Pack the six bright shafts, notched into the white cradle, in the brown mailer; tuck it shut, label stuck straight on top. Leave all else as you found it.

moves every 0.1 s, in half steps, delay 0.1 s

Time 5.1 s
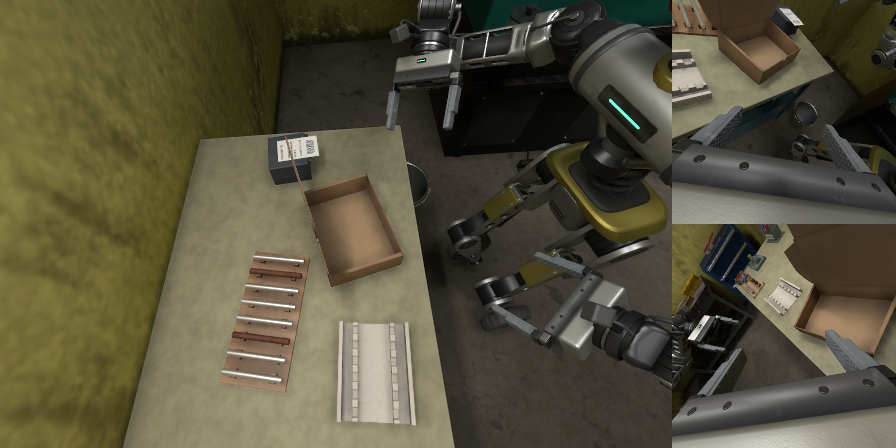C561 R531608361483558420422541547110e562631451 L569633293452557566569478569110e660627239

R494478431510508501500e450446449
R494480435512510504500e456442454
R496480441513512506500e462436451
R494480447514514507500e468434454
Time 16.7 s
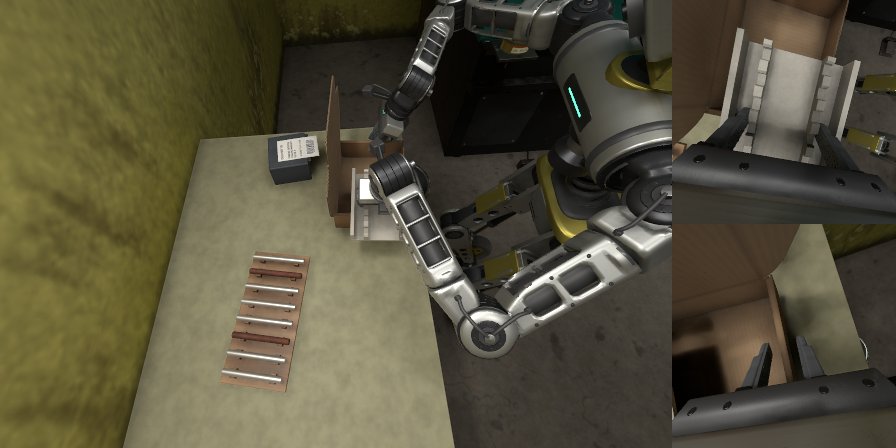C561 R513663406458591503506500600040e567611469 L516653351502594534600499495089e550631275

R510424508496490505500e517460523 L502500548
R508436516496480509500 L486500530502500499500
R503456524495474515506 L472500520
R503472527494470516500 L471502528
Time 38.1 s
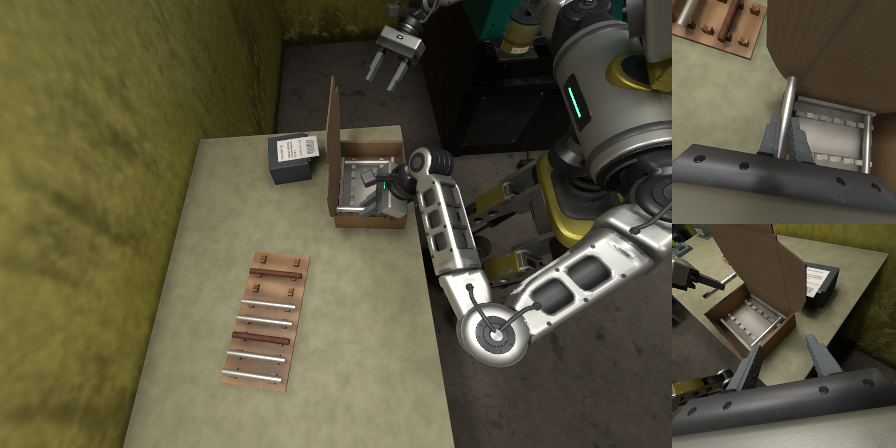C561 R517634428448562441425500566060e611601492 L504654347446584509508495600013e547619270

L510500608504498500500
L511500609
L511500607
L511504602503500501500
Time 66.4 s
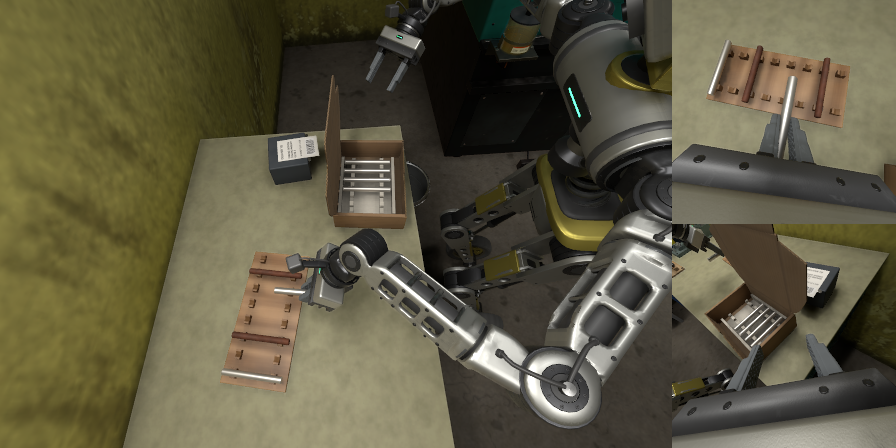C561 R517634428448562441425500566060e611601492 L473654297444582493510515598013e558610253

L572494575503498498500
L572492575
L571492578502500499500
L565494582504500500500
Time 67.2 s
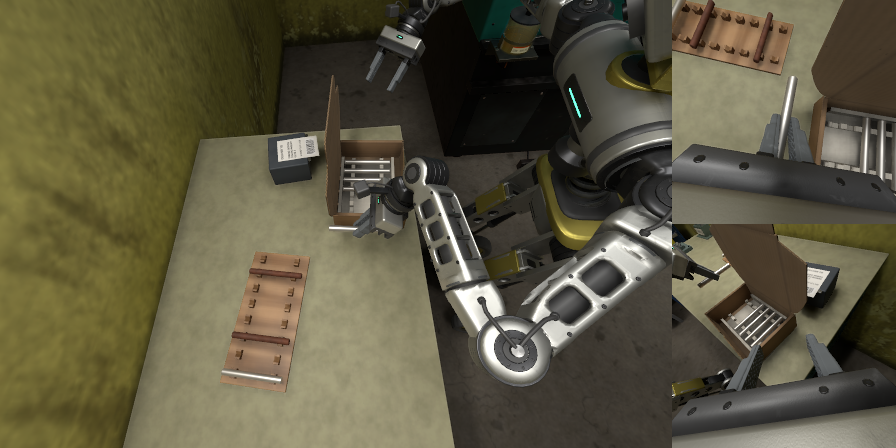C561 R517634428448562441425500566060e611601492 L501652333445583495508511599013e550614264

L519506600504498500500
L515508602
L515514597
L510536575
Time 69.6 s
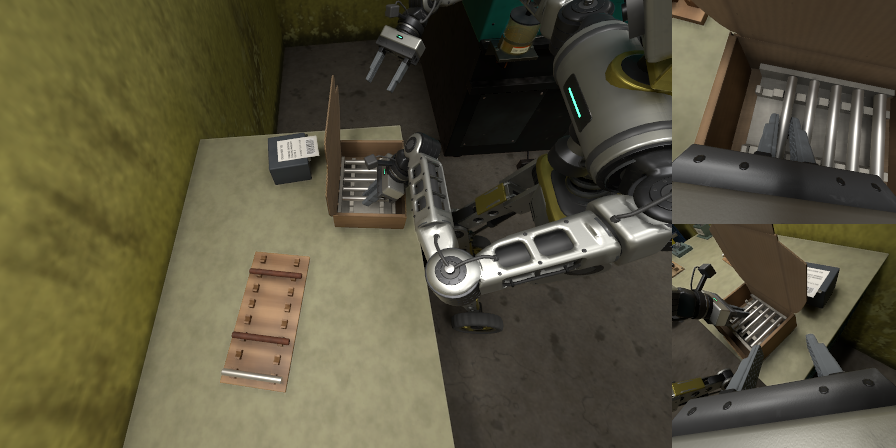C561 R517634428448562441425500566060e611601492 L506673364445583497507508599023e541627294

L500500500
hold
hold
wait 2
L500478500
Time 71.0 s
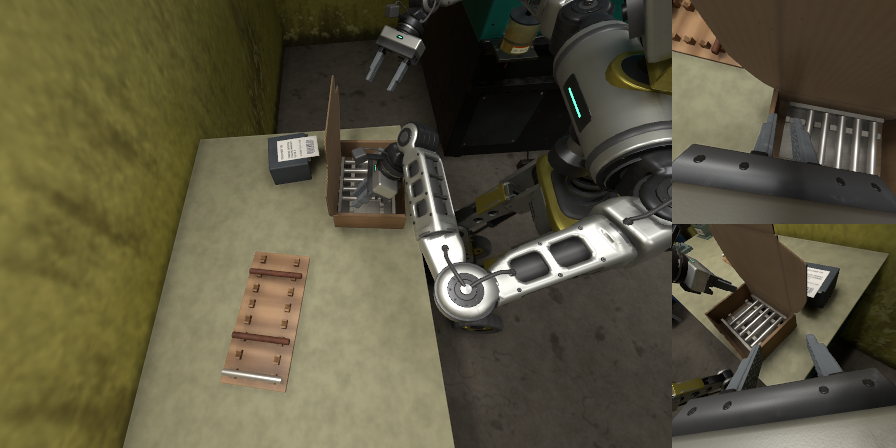C561 R517634428448562441425500566060e611601492 L498654350445583495508512599021e541617282

L446502409494502499500e526486441
L446502409494500499500
L446500409494500502500
L446502409494502502500
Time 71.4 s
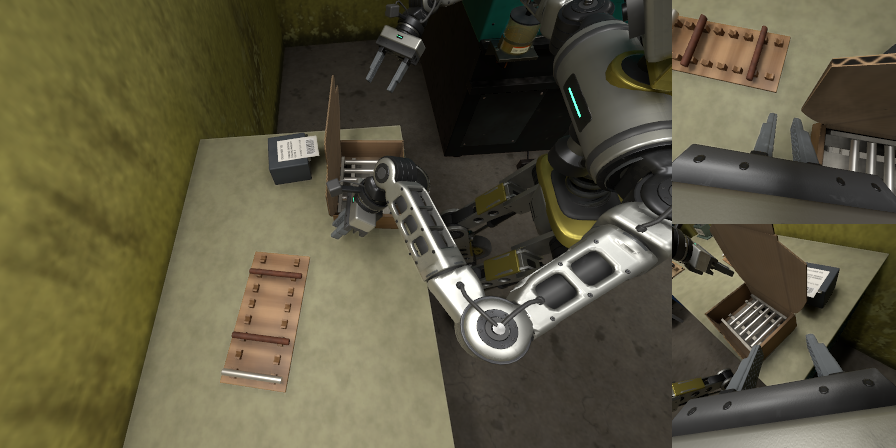C561 R517634428448562441425500566060e611601492 L486655330445583492509516598021e546613269

L446504409494502502500
L445504410494502502500
L444506412494502502500
L444508412
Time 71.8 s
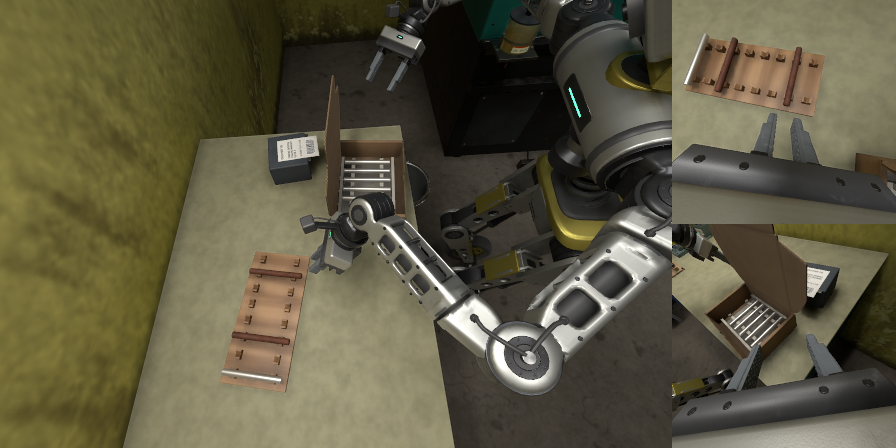C561 R517634428448562441425500566060e611601492 L474655309444582488510520597021e551611261

L445510410496500500500
L444512412494500502500
L442512414494502502500
L442512414494502502500
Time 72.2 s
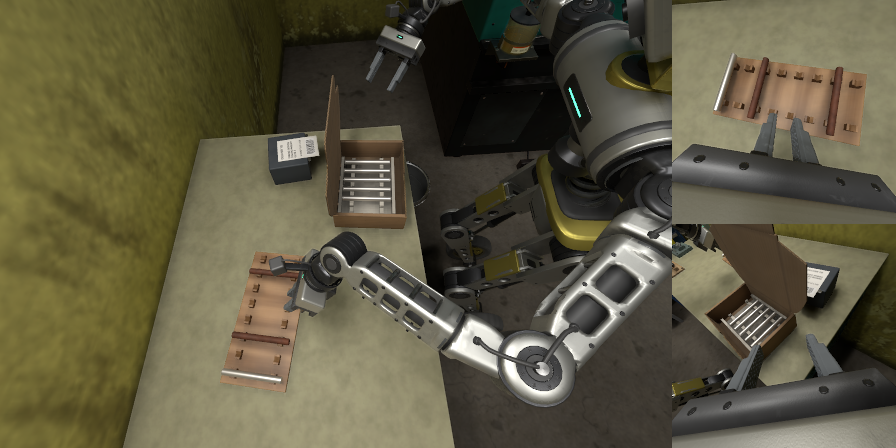C561 R517634428448562441425500566060e611601492 L462658290443581486510524596021e553611258

L442510414494502502500
L444510417494502502500
L449508424494500502500
L459506440496500500500
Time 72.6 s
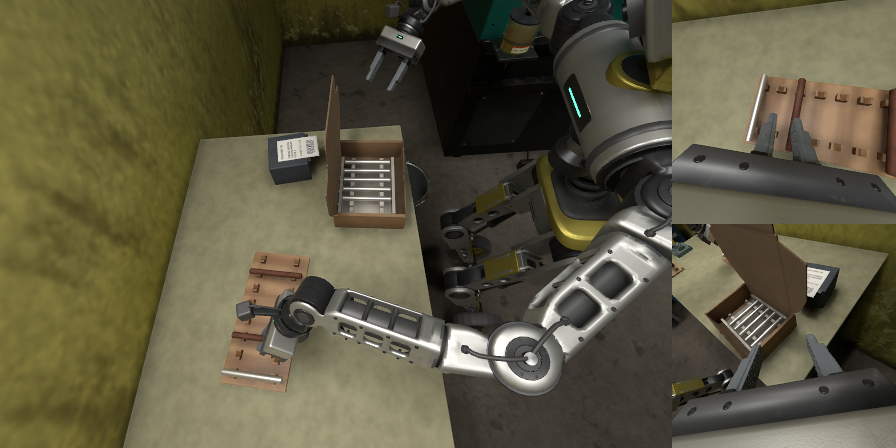C561 R517634428448562441425500566060e611601492 L449660270443580483512528595021e550611262

L472504461
L486502483498502501500
L495500496
hold
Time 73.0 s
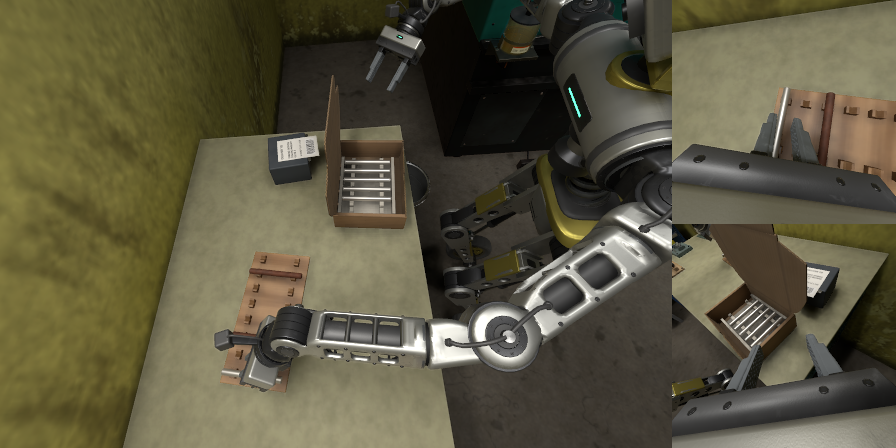C561 R517634428448562441425500566060e611601492 L443661261443580482512530594021e546611268

hold
hold
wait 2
L500516496
L499532491
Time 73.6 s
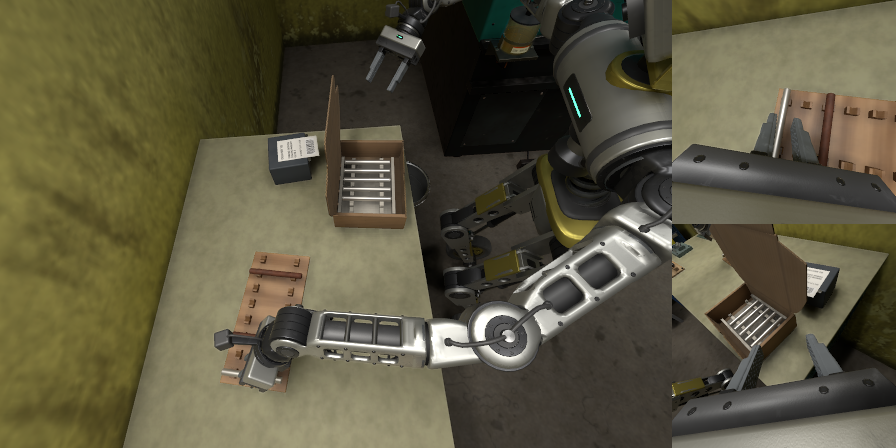C561 R517634428448562441425500566060e611601492 L443661261443580482512531594021e546611268

L500540488
L498536489
L498532489
L499526491
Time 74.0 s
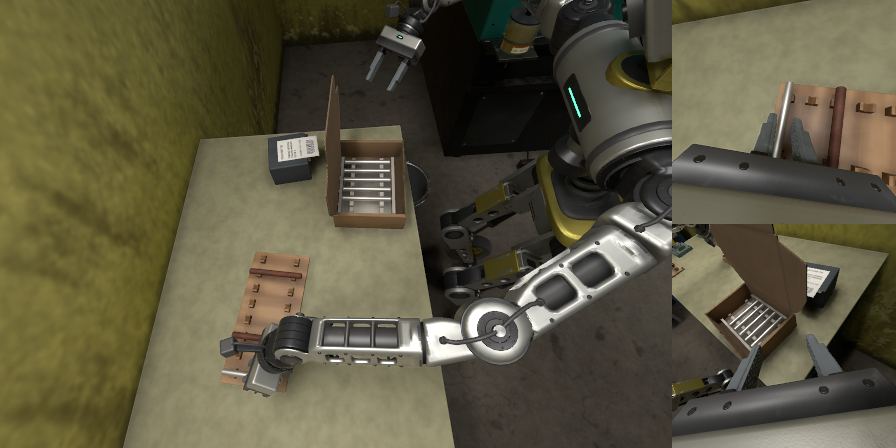C561 R517634428448562441425500566060e611601492 L442669258443580482512531594021e545614271

L500514496
L501504497
L500500500
L500500500500500500479
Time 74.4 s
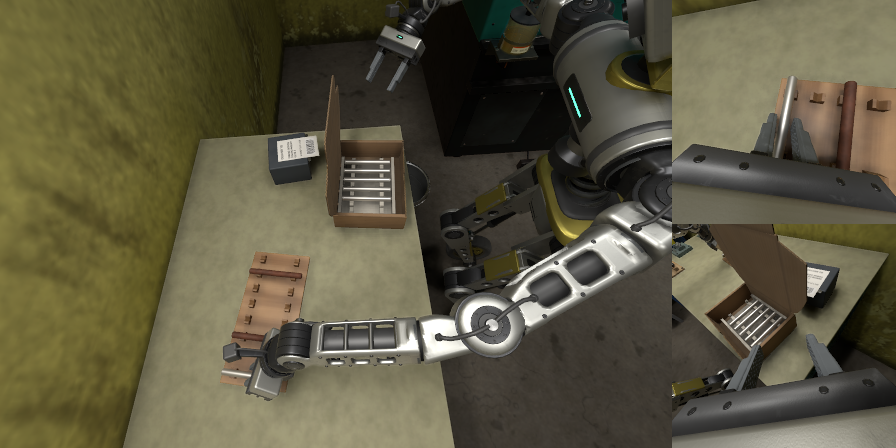C561 R517634428448562441425500566060e611601492 L442672257443580482512531594021e545616273

hold
hold
hold
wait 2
L500482504
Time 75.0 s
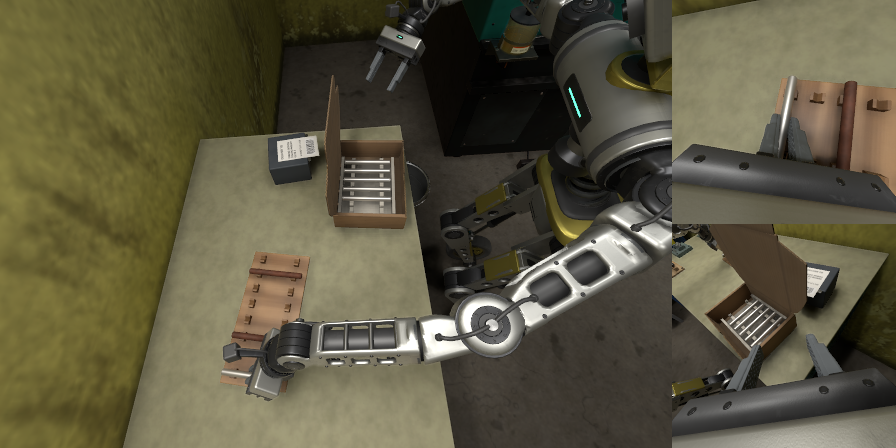C561 R517634428448562441425500566060e611601492 L442672257443580482512531594013e545616273

L501460509
L506434510
L514422517
L536440541503498501500
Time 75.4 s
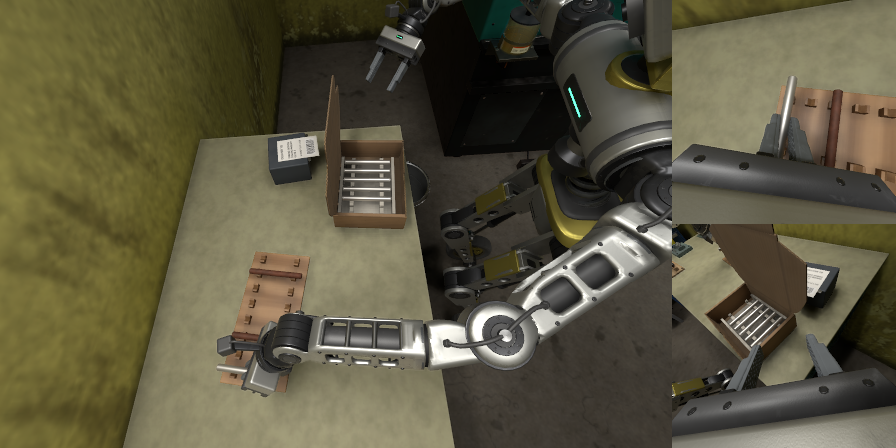C561 R517634428448562441425500566060e611601492 L443662259443580481512531594013e546613269

L558470565504498500500
L569488575e538492452
L568492577504500500500e530492464
L567494578506498498500e523498476
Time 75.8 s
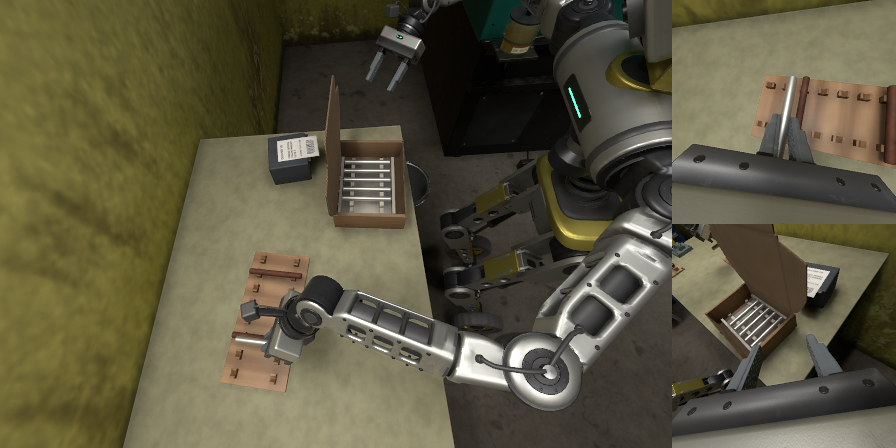C561 R517634428448562441425500566060e611601492 L456655273443580483511529595013e554609258

L568496577506498498500e515496483
L567494578504498500500e511498488
L568492580504498500500
L570494579505498497500
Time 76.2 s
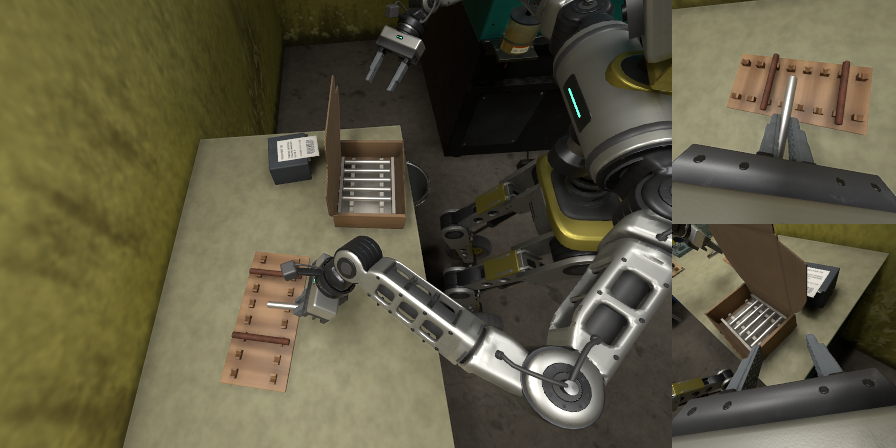C561 R517634428448562441425500566060e611601492 L470654290443581485510525596013e558608253

L567494578506500498500
L567494578504500500500
L568494580504498500500
L566494581504498500500
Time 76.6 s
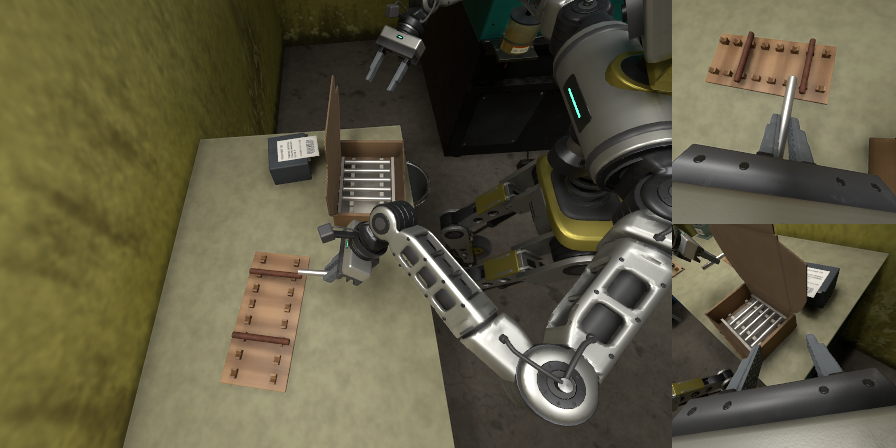C561 R517634428448562441425500566060e611601492 L486652307443581487509522597013e557609254

L563494583503498498500
L555496586503498498500
L548498590504498500500e458508557
L540502596506500498500e458510567
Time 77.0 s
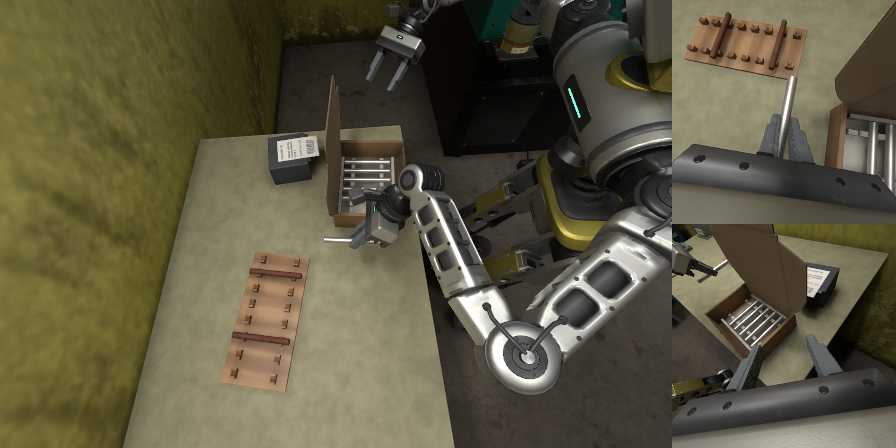C561 R517634428448562441425500566060e611601492 L499651326444582488508519598013e551612261

L530504599506500498500e457510577
L521510600504498500500
L517514596504498500500e465504586
L512538575e477500564
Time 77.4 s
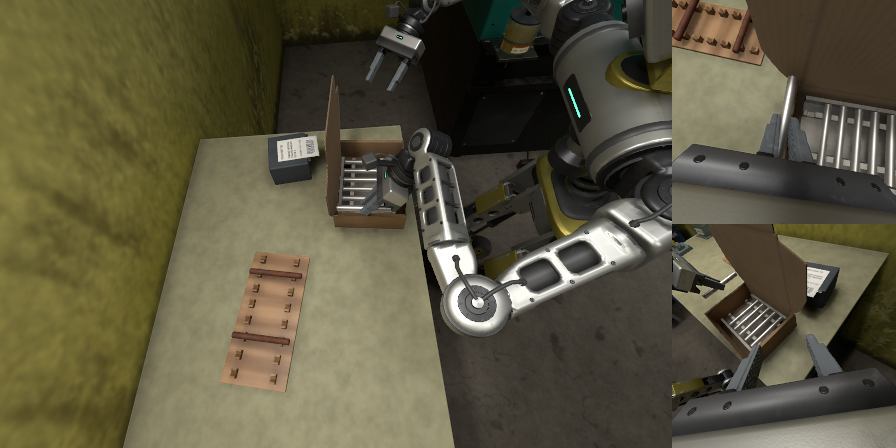C561 R517634428448562441425500566060e611601492 L505653348445583491507515599013e542614278

L507558548503500501500
L504560521
L502546506
L500524500
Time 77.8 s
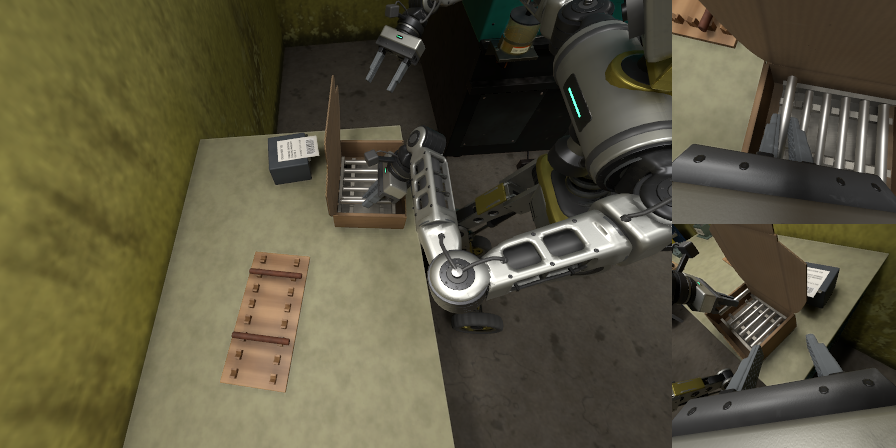C561 R517634428448562441425500566060e611601492 L506664356445583492506514599013e539617289

hold
hold
hold
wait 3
L502508499
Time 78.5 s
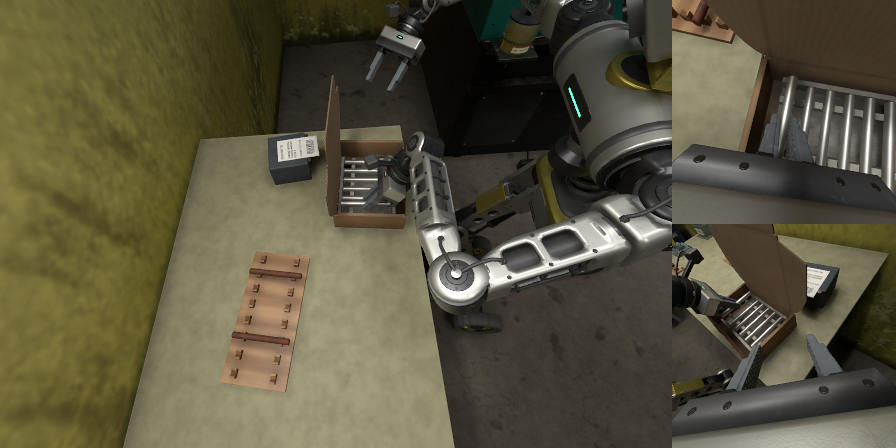C561 R517634428448562441425500566060e611601492 L506666356445583492507514599013e539619289

L502518499
L500522500
L501518502
L501516502
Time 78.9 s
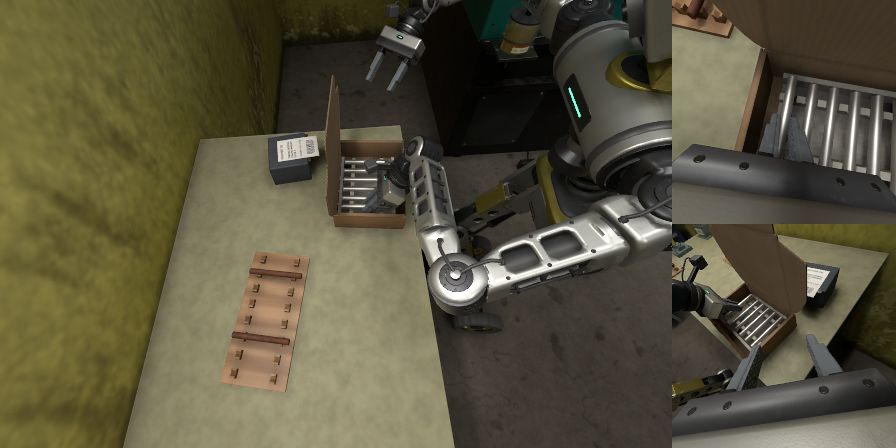C561 R517634428448562441425500566060e611601492 L506670356445583492506514599013e540620289

L500514500
hold
L500502500500500500510
L500502500500500500508
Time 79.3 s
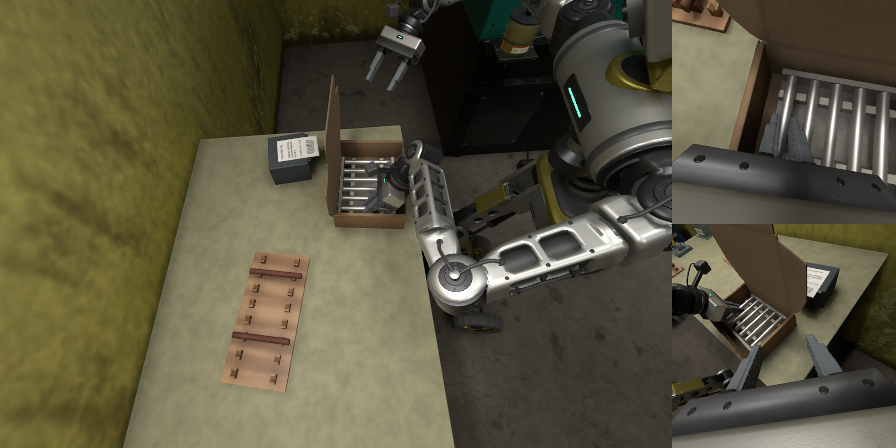C561 R517634428448562441425500566060e611601492 L506672356445583492507514599014e540622289

hold
L500500500
hold
hold
R496492493502496503500 L500478500
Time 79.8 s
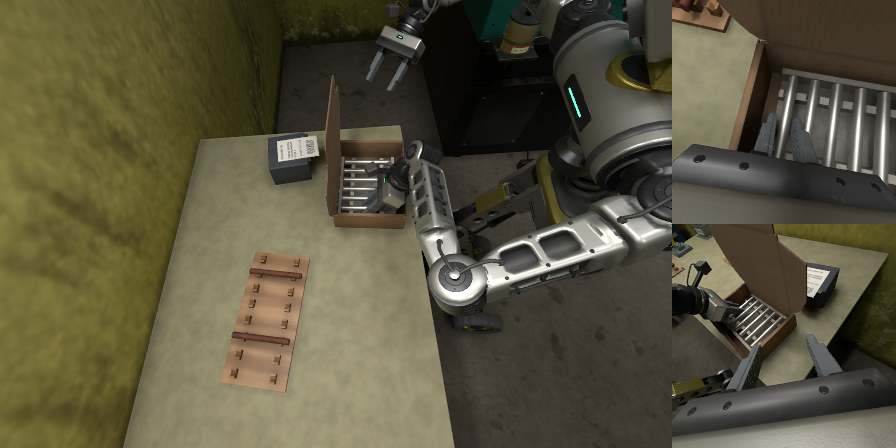C561 R517634428448562441425500566060e611601492 L506673356445583492507514599021e540622289

R490484488505492508500 L500452500500500500503
R484476482509490511500 L499426498500502500500
R482472479512486511500 L497410495501506502500
R479466475513484513500 L490414485505516504500
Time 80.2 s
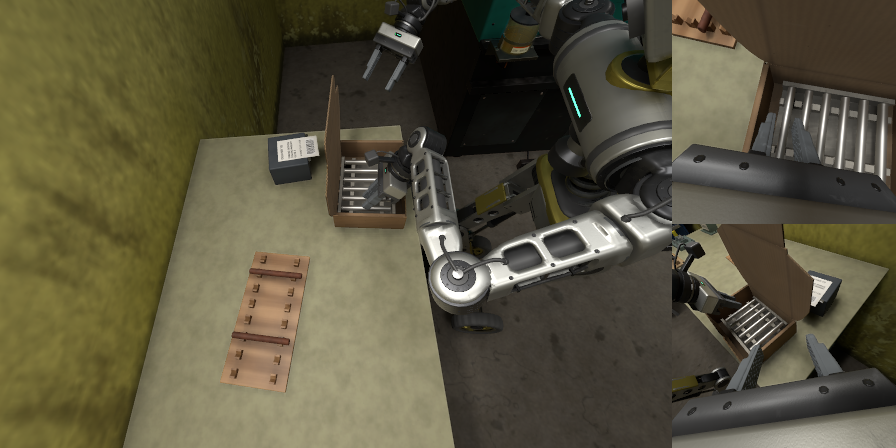C561 R515630425448562441421492561060e608601491 L506660356444583493508514599024e539618288

R477464472513484513500 L483428473508526505506
R478462469514484515500 L480444468509532506500
R476462470514482515500 L480458468509534506500
R477462472514482515500e456488488 L480462468509534506500
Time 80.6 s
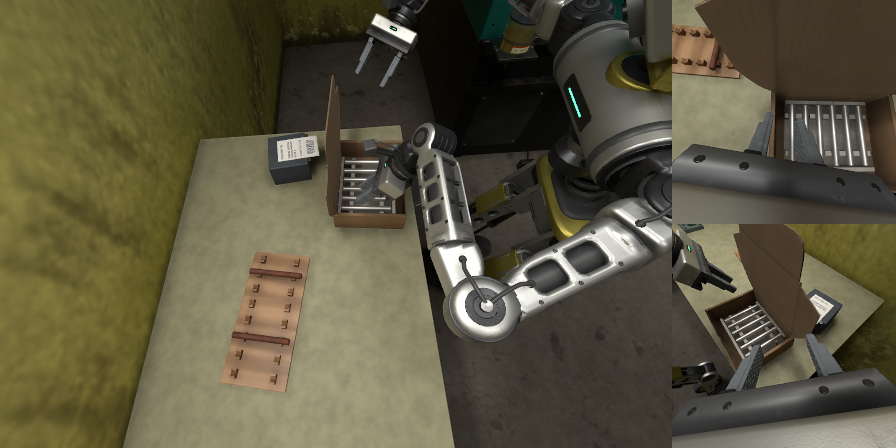C561 R510622419449562441416478549060e600601489 L503646351441581509527509596030e542610276

R477464472514484515500e458484486 L480462468512534507506
R476464470514484515500 L482462469512534507500
R476462470514482515500 L482464469510534505500
R477462472514482515500 L482464469509534506500e545484448
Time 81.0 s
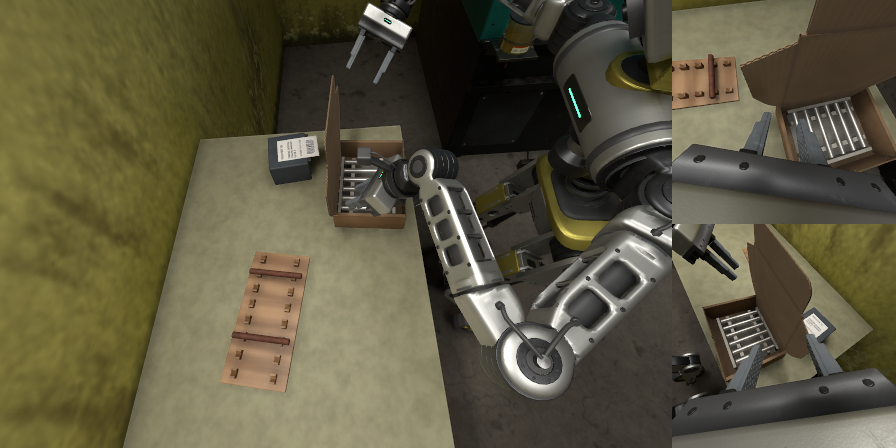C561 R505614413450563441413464534060e590598486 L498637344443576531551503586036e551607260

R476464473514482515500 L483462466510534508506e545480452
R476464473512484516500 L483462466510534508500e540486462
R478466474512484516500 L484462468509534506500
R479468475513484513500 L485464469509534506500
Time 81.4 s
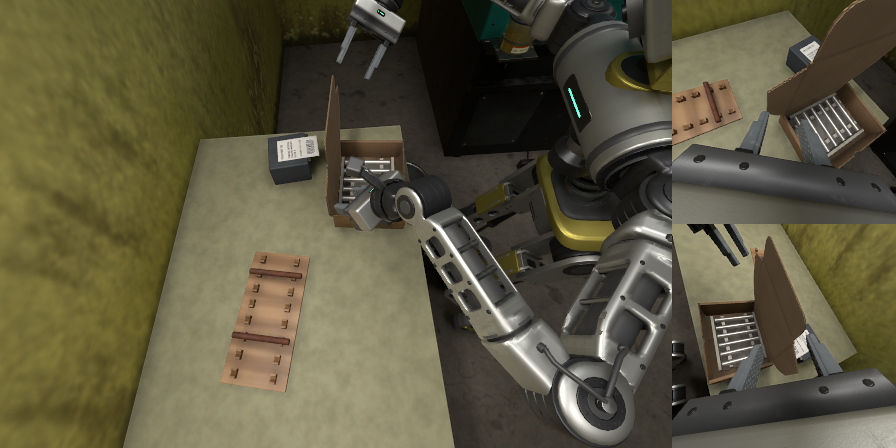C561 R500606407451564441415451518060e581595482 L495629336449570550571501571042e561603250

R482472479511486510500 L486466471509532506500
R486476483508490509500 L488474477508524505500
R490484488505494508500 L493482485505516504500
R494490494 L498492494504510502500
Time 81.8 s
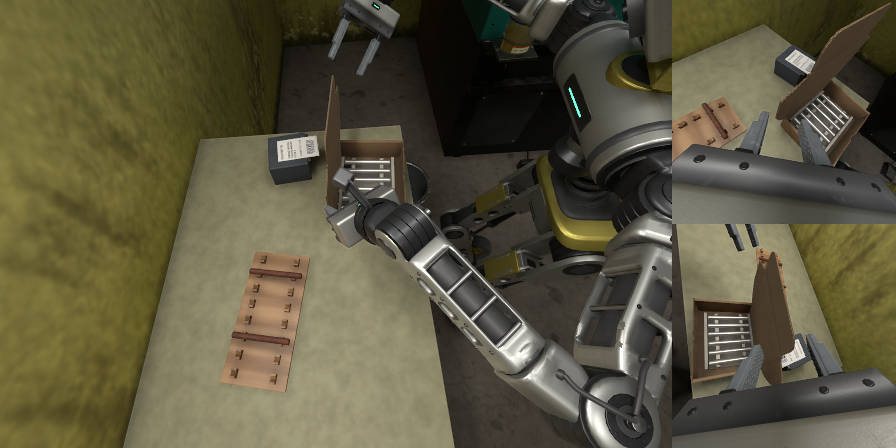C561 R496600402451565441418443506060e575592477 L492622330458565564584500555042e565603246

hold
L500500500
hold
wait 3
R490516488
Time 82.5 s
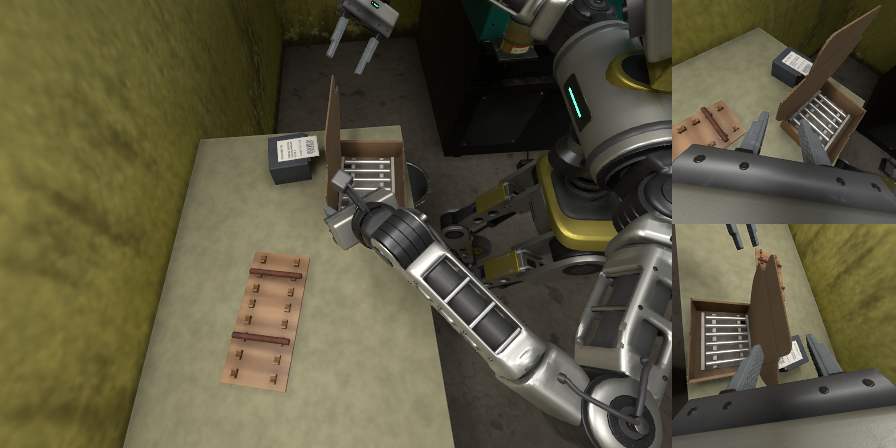C561 R496600402451564441418442505060e574592477 L492621330460564566585500552042e565603246

R478530474
R470540464
R469544463
R468546461
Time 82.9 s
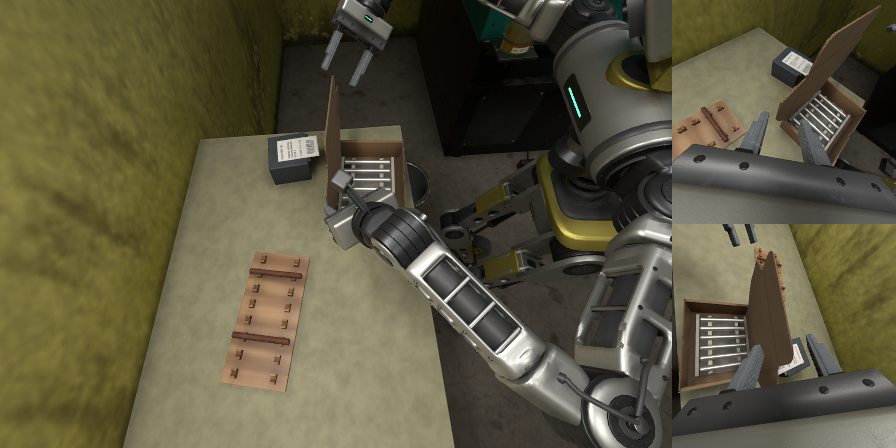C561 R492605397451564441418442505060e570594474 L492621330460564566585500552042e565603246

R468542461501502502493
R473532472502502511500
R483520485501500521491
R492510495501500528500
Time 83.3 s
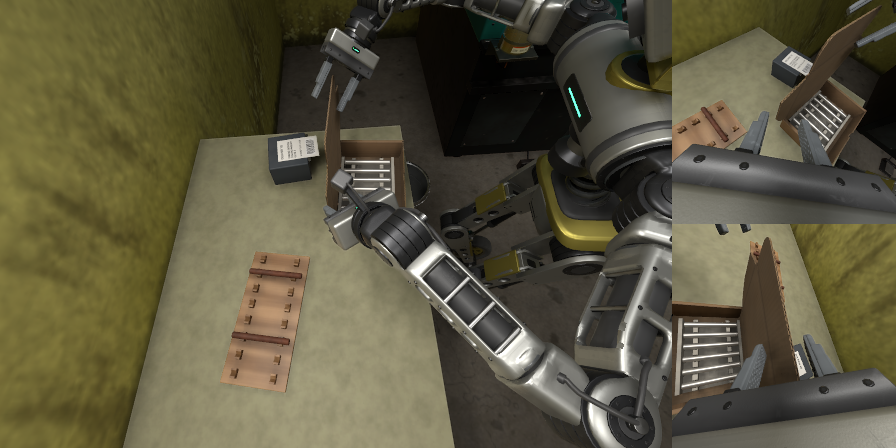C561 R485614389448563442420440506053e565597468 L492621330460564566585500552042e565603246

R494504499503500534492
R493508500504500536500
R493514500503500534492
R491518501503500534500
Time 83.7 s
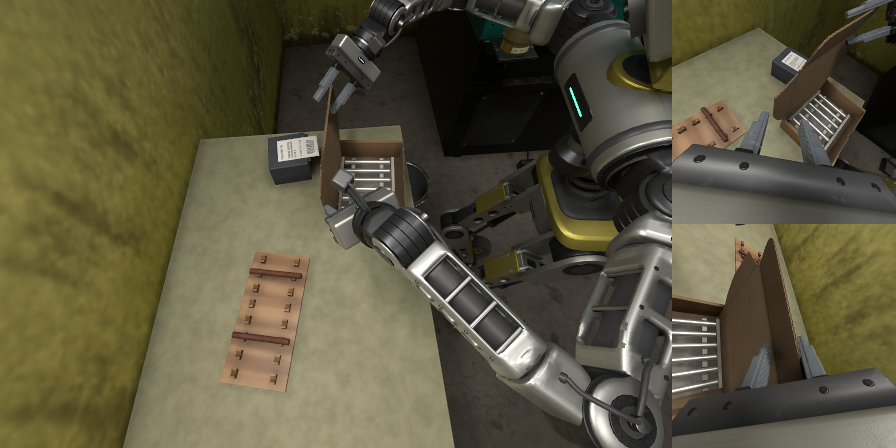C561 R484614388435549443437422505037e568600471 L492621330460564566585500552042e565603246

R491522501503500534492e513528509
R490524499503500534500
R490520499503500534490
R490518499503500534500
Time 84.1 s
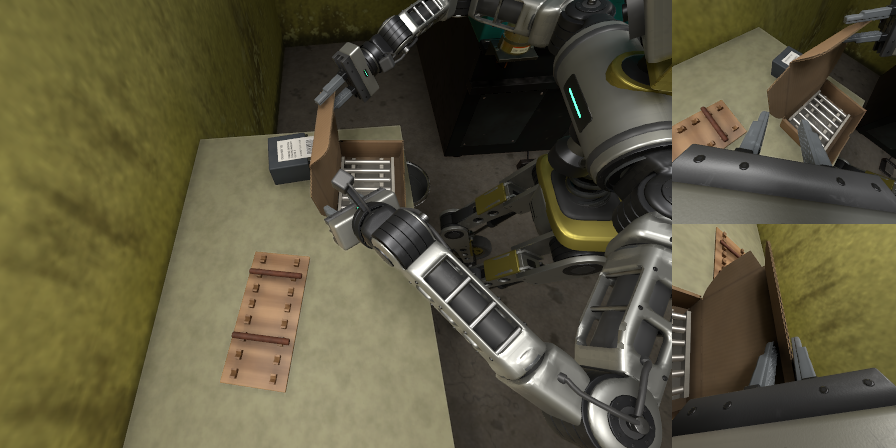C561 R482615389424531443460408503022e571606474 L492621330460564566585500552042e565604246

R490516499502500532500
R490514499502500525500e510564486
R492510498501500516500
R494508499
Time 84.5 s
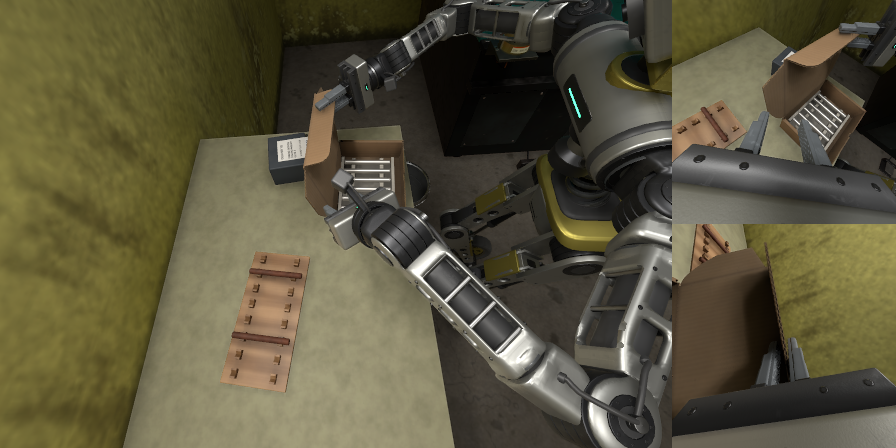C561 R480618389419514443482402501013e573619472 L492621330460564566585500552042e565603246

R497506499499502503500
hold
hold
hold
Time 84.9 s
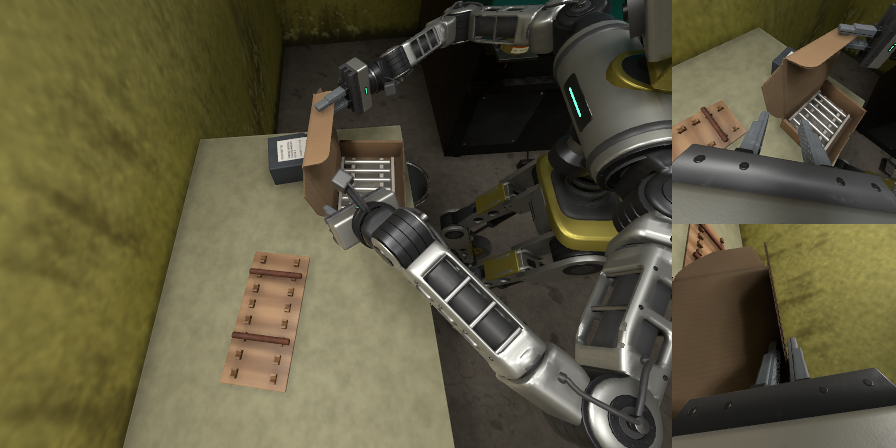C561 R480618389418510444487401501012e574622472 L492621330460564566585500552042e565603246

R500498500499500491509
R502492503498500482525
R507484507498500475500
R513480513498500468518
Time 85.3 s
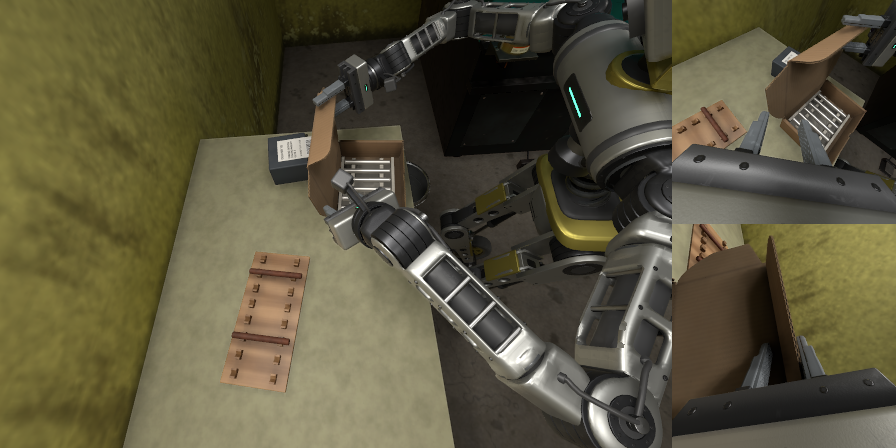C561 R480617389419515444480402502038e573618472 L492621330460564566585500552042e565603246

R519472519498500463500
R526468522498500463500
R542460532497500466500
R555458545496502467500
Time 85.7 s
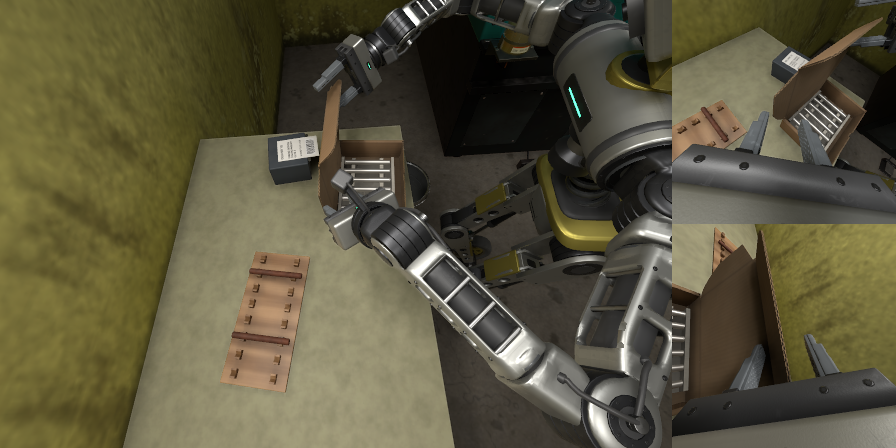C561 R484612392425535443456410503056e574603476 L492621330460564566585500552042e565603246

R550468549491506468500
R535484544487508468500
R520496539485512469500
R511504536483514470493
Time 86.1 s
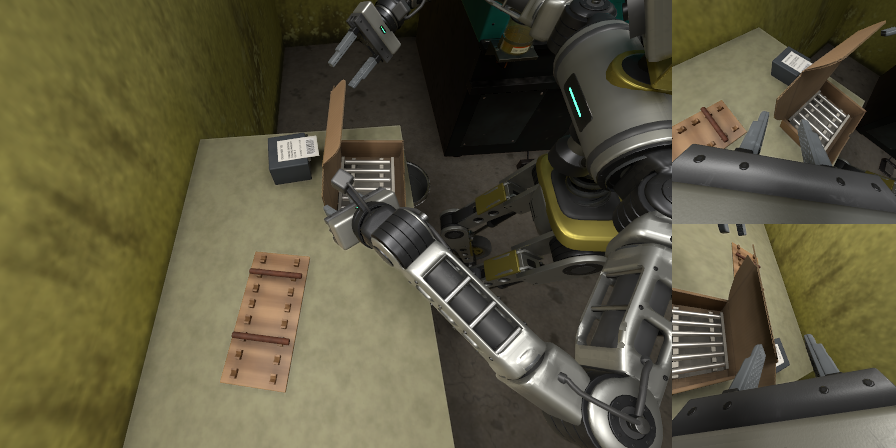C561 R495605402433549443436424511056e582597482 L492621330460564566585500552042e565603246

R506510532482516471500
R502514529482516471500
R501514531483516473500
R501514531483516473500
